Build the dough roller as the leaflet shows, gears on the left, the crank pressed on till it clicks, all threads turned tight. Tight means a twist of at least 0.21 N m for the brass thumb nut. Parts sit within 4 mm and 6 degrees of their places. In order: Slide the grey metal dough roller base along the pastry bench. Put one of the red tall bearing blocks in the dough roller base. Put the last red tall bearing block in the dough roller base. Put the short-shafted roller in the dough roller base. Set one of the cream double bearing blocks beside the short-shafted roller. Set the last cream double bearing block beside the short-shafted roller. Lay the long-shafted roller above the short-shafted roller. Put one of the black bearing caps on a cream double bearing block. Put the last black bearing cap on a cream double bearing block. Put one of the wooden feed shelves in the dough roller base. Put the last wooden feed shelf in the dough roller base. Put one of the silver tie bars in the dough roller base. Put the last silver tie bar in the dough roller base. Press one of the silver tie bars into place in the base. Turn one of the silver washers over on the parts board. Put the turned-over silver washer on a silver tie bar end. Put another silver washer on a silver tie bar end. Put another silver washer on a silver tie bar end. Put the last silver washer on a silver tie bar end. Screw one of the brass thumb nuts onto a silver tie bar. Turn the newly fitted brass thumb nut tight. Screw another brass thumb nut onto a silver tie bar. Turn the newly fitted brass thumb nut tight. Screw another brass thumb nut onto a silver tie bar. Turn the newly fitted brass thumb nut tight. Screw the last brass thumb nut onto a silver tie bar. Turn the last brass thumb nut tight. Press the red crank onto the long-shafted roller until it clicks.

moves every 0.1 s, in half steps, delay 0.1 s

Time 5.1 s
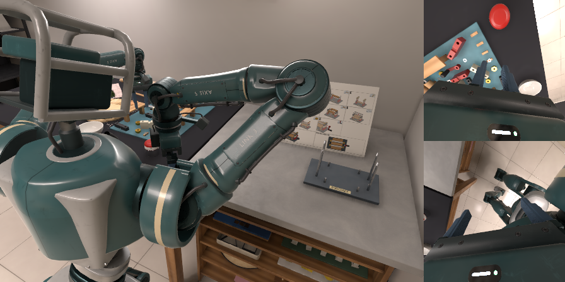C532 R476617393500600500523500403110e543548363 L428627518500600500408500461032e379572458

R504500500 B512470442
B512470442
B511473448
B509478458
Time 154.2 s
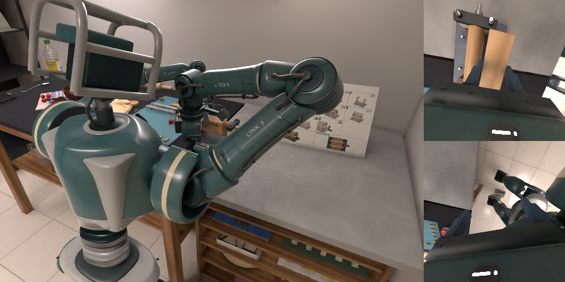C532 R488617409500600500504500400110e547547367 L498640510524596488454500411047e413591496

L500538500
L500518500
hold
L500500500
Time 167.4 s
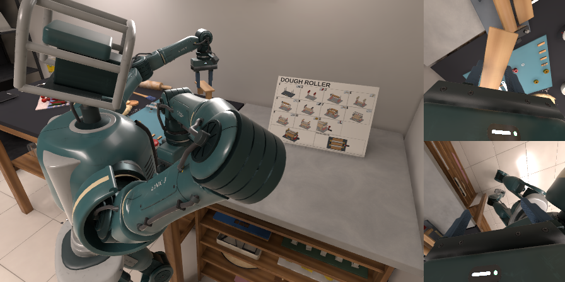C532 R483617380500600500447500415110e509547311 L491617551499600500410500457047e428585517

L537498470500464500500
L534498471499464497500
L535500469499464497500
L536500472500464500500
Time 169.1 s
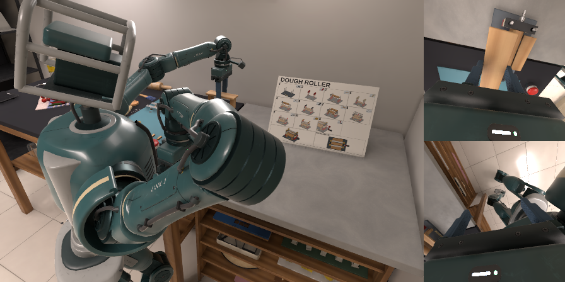C532 R484617380500600500447500415110e509547310 L510621535500600500454500411047e441584512

L502574501
L502580501
L501580498
L500574500
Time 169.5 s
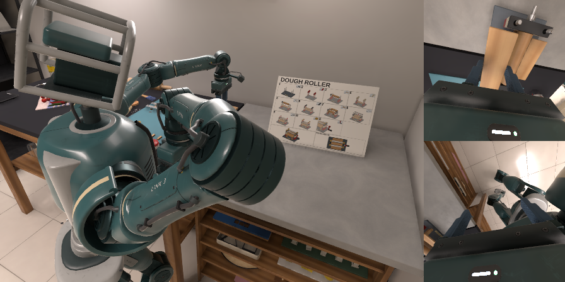C532 R483617380500600500447500415110e509547310 L511638535501600500454500411047e438591515

L500556500
L500536500
L500516500
L500504500
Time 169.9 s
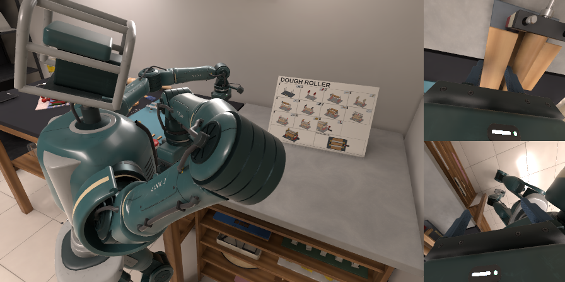C532 R484617380500600500447500415110e509547310 L510649535501600500454500411047e437596516

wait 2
L500506500
L499512502
L497514501
L500510500
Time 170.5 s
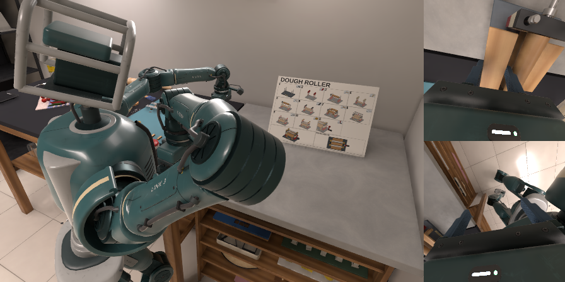C532 R484617380500600500447500415110e509547310 L510650535501600500454500411047e437597516

L500506500
hold
hold
hold
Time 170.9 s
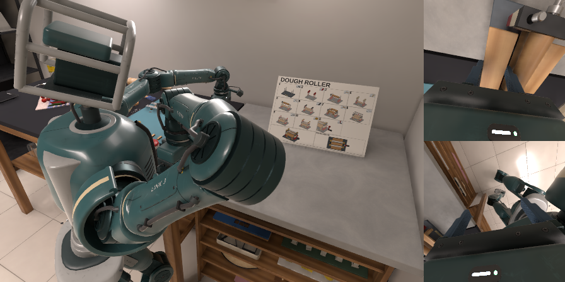C532 R483617380500600500447500415110e509547310 L510652535501600500454500411047e437597516

L500508500
L500516500
L500520500
L500518500
hold
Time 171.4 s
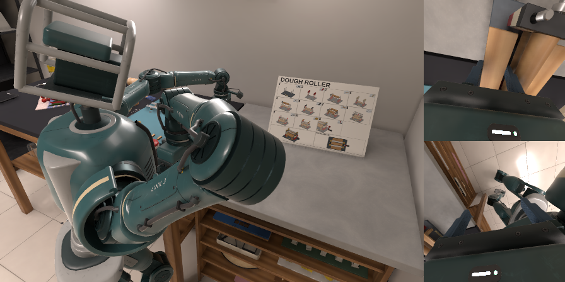C532 R483617380500600500447500415110e509547310 L510655535501600500454500411047e437599516

hold
hold
L500502500500500500510
L502502501500500500506
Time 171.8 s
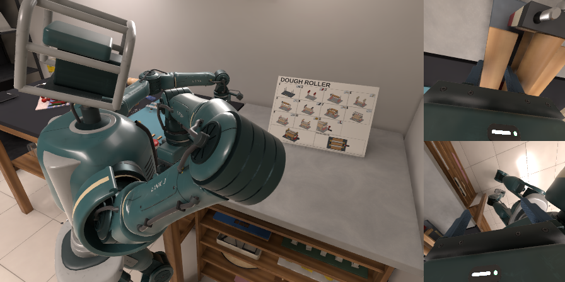C532 R484617380500600500447500415110e509547310 L510656535501600500454500411047e437599516

hold
hold
hold
hold
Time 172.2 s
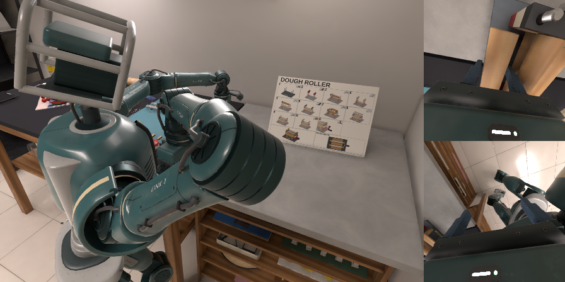C532 R484617380500600500447500415110e509547310 L510656535501600500454500411053e437599516

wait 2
L498476499
L498450499
L500426500
L496414503
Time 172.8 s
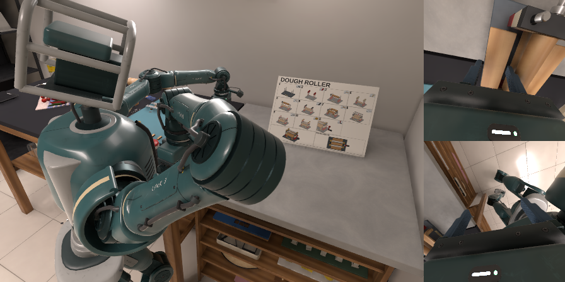C532 R484617380500600500447500415110e509547310 L510651535501600500454500411053e437597516

L480410512499498502500
L456416526499496502500
L430450542500494500500
L411482552500492500500e425496516
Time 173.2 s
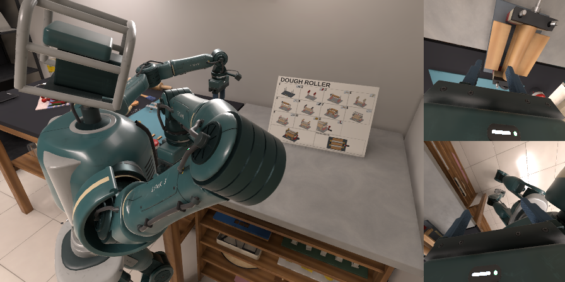C532 R484617380500600500447500415110e509547310 L506632538500600499456500410053e435591516

L403498557500492500500e423502515
L406500556500492500500e426508510
L403500557501492503500e431510506
L403500557501492503500e436510501
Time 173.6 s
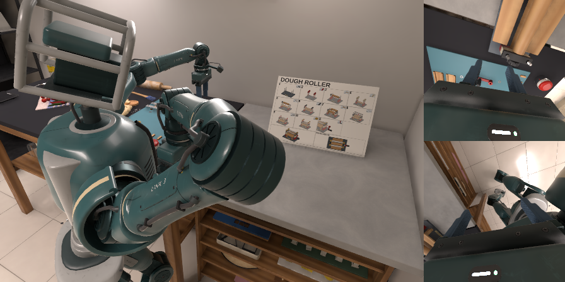C532 R483617380500600500447500415110e509547310 L486630550501600500461500408053e419591519

L403502557500492500500e441508500
L405502558500492500500
L405498558500492500500
L404500555499492502500
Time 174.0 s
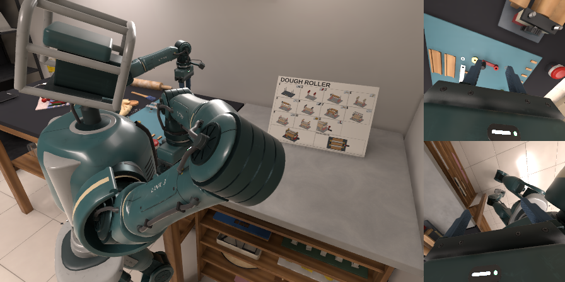C532 R483617380500600500447500415110e508548310 L465630563501600500466500406053e406593519

L404500555501492503500
L405500558502492501500
L412500553500494500500
L423502545500494500500
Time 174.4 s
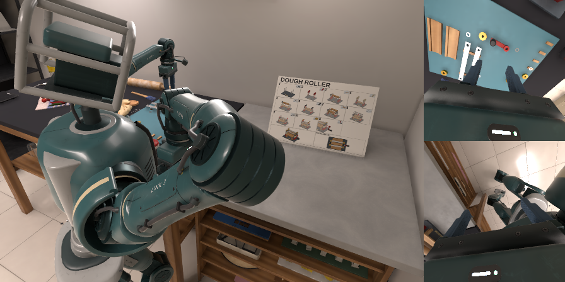C532 R483617380500600500447500415110e508548310 L444630575500600500472500404053e398595519

L442500535
L461500522502496501500
L483500511
hold
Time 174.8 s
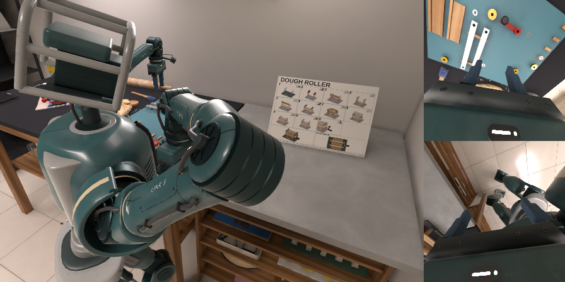C532 R483617380500600500447500415110e508548310 L430630583500600500476500403053e397595518

hold
hold
hold
B496504497
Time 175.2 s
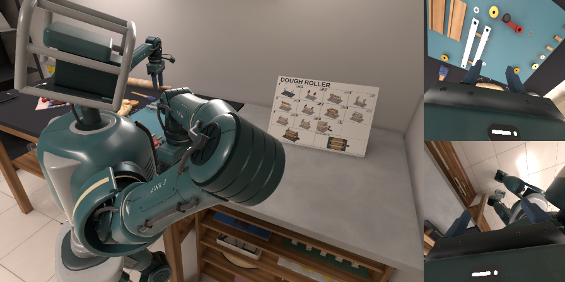C532 R484617380500600500447500415110e508548310 L430630583500600500476500403053e397595518

B490510492
B484517486
B478523480
B472528475
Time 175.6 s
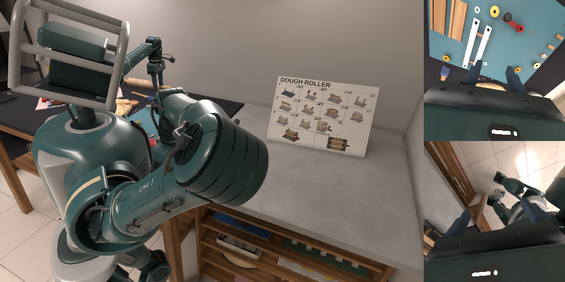C532 R479617380500600500445500416110e502548310 L429630585500600500474500404053e395595521

B469532473
B467535471
B467535471
B467534471
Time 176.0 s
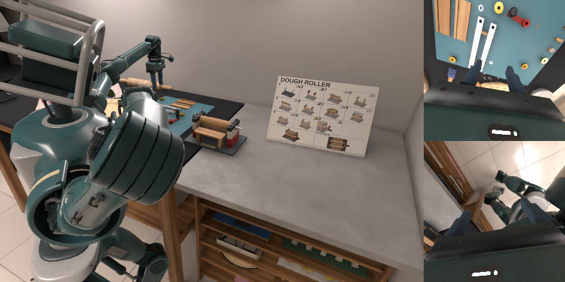C532 R460617383500600500439500421110e478548311 L428630591500600500466500406053e389595530

B470531473
B473527476
B478522481
B484516487
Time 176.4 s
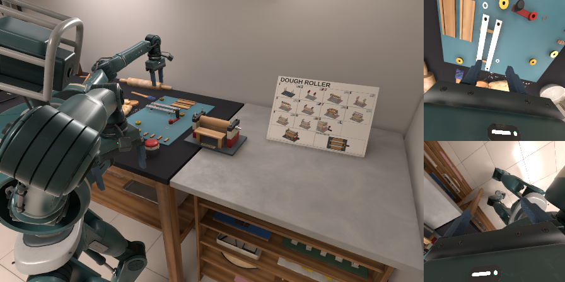C532 R442617387500600500432500426110e454548314 L427630597500600500458500409053e383595539

B491510492
hold
hold
hold
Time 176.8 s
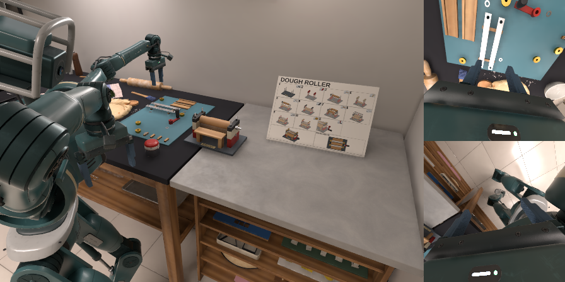C532 R436617389500600500430500428110e446548316 L426630599500600500456500410053e381595543

hold
hold
hold
hold
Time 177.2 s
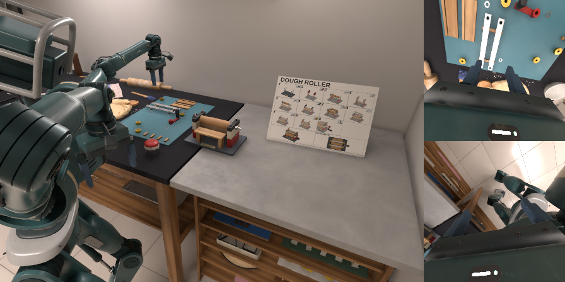C532 R436617389500600500430500428110e446548316 L426630599500600500456500410053e381595543

L500528500500500500478
L500558500
L499574502
L499576502
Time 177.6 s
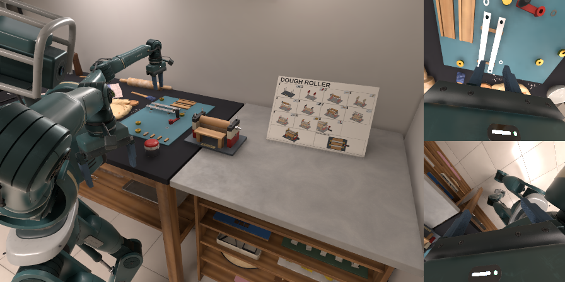C532 R436617389500600500430500428110e446548316 L426638599500600500456500410034e379597543

L498576499
L498576499
L500574500500500500500
L499570502
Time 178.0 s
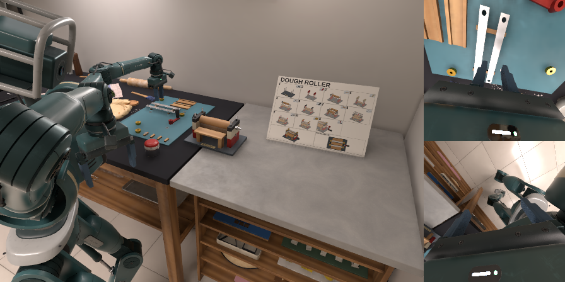C532 R436617389500600500430500428110e446548316 L426655599500600500456500410031e376601543

L500556500
L500540500
L500530500
L500526500
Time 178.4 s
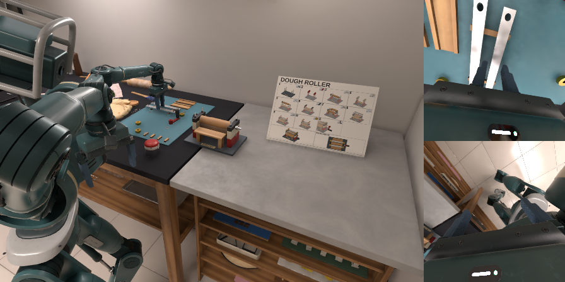C532 R436617389500600500430500428110e446548316 L426666599500600500456500410031e377603543

L500514500
hold
hold
hold
L500500500500500500469
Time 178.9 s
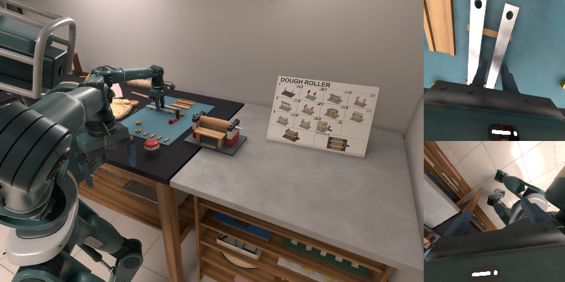C532 R436617389500600500430500428110e446548316 L426669599500600500456500410031e377603543

hold
hold
hold
hold
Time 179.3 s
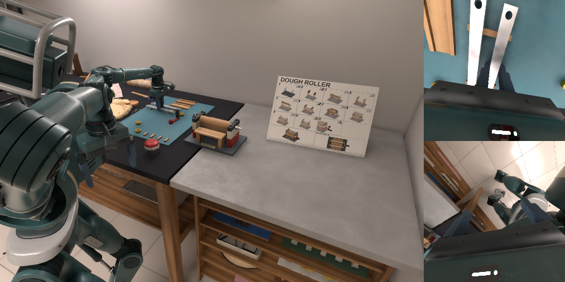C532 R436617389500600500430500428110e446548316 L426669599500600500456500410019e377603543

hold
L500478500
L500454500
L500432500
L500418500
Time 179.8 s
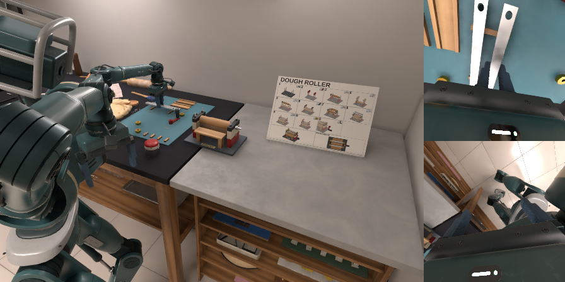C532 R436617389500600500430500428110e446548316 L426662599500600500456500410019e376603543

L500408500
L502398496
L512398486
L529406472
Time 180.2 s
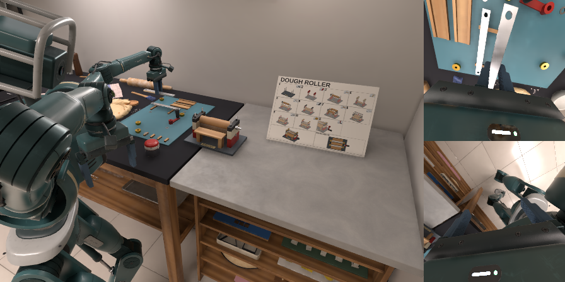C532 R436617389500600500430500428110e446548316 L426642599500600500456500410019e377599543

L550438450e515478497
L567470434
L575490425500502500500
L578498424
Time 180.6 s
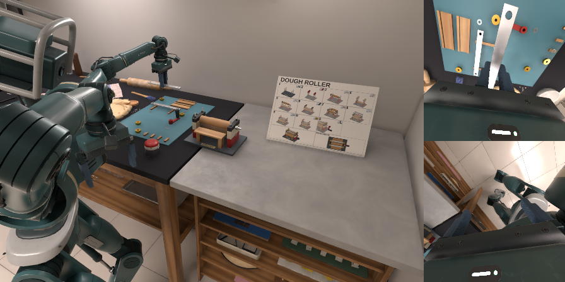C532 R436617389500600500430500428110e446548316 L438630587500600501456501410019e381595543

L578500424
L579500422
L578500424
L578500424
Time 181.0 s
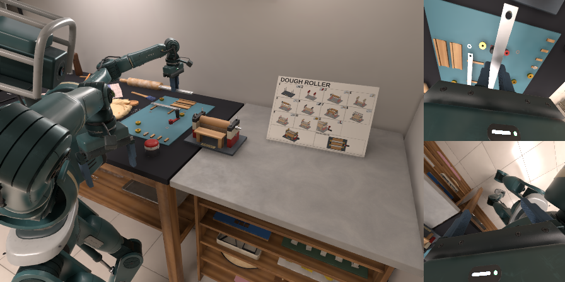C532 R436617389500600500430500428110e446548316 L455630570500600501455500411019e387594542

L579500422
L576500423
L575500425500502500500
L578500424
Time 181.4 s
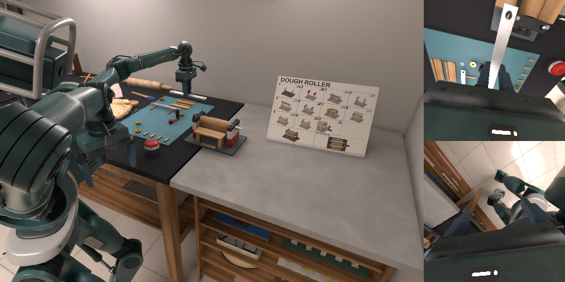C532 R436617389500600500430500428110e446548316 L472630554500600501455500411019e398593540

L578500424
L578500424498500499500e569484469
L578500424
L577498426
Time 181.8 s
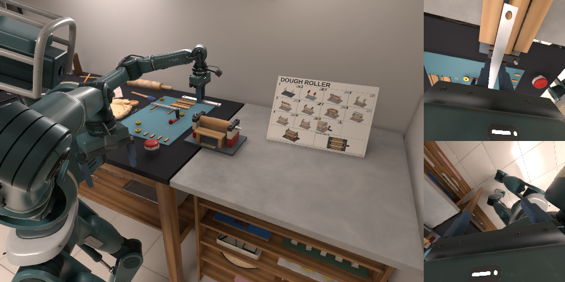C532 R436617389500600500430500428110e446548316 L489630537499600500455500411019e413590534

L569502431
L559506441500502500500
L535516464
L515524485
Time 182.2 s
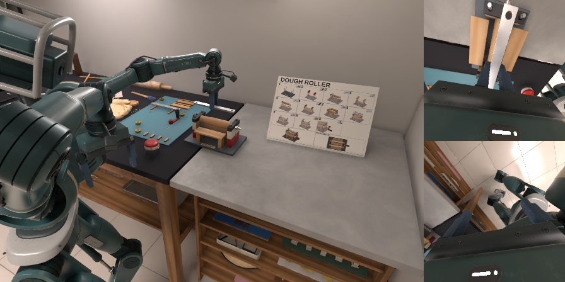C532 R436617389500600500430500428110e446547316 L502631523499600500454499411019e428589525

L503518499
hold
hold
hold
L491506484
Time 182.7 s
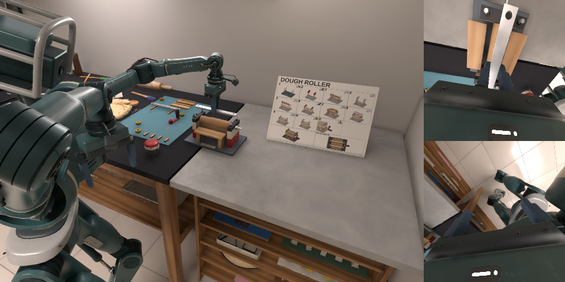C532 R436617389500600500430500428110e446547316 L503634522500600500454500411019e429590524

L481510467
L483510468501498498500
L487506477
L493504487
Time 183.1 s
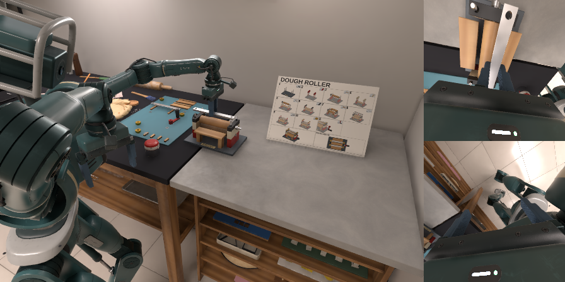C532 R436617389500600500430500428110e446548316 L501636517500600500454500411019e427591526

hold
hold
hold
L500504500499500502500
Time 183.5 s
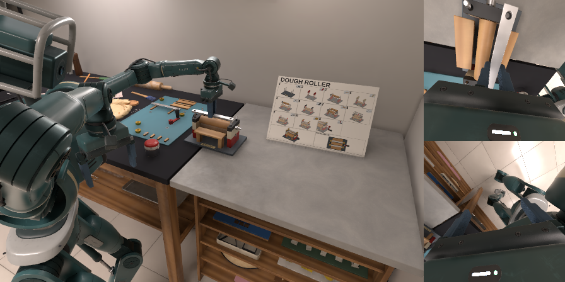C532 R436617389500600500430500428110e446548316 L500637516500600500455500411019e426591527

L500510500501502503500
L500514500
L500512500
L500506500
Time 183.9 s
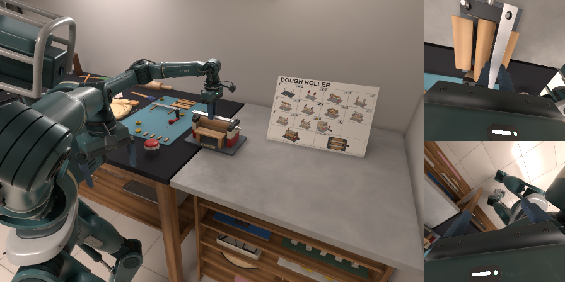C532 R436617389500600500430500428110e446547316 L500639516499600500454500411019e426592527

L500502500
hold
hold
L500508500
L500518500
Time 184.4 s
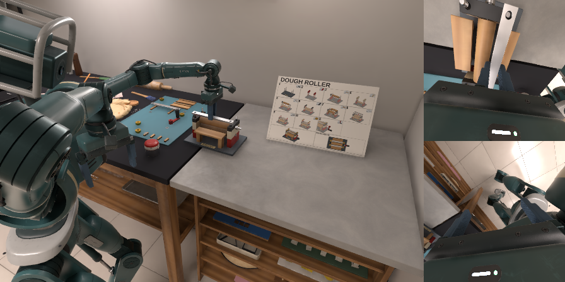C532 R436617389500600500430500428110e446547316 L500640516499600500454500411019e426592527

L500524500
L500520500
L500514500
hold
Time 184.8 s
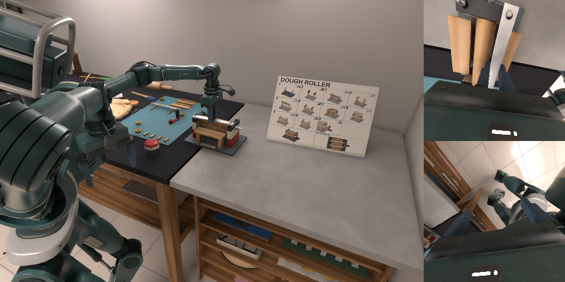C532 R436617389500600500430500428110e446547316 L500643516500600500454500411019e426594527

hold
L500510500501500503515
hold
hold
hold
